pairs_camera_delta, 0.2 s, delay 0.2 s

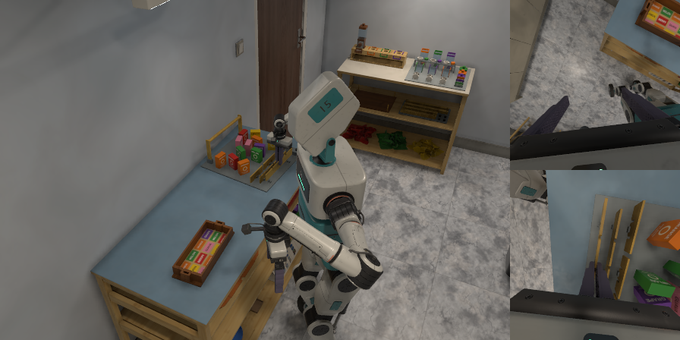R 132 -43 2346, 2 79 61, -85 -31 43, 5. L 63 325 1384, 2 79 61, -15 -60 79, 128. Base. Camera 1481, -2 -79 -61

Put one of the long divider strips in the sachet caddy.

R: position x=-47 y=-17 z=-72 rotation rx=+0.1 ry=-0.6 rz=-0.5 grip=+1 | L: position x=+0 y=+0 z=+0 | base forward=+0 left=+0 turn_left=+0.0
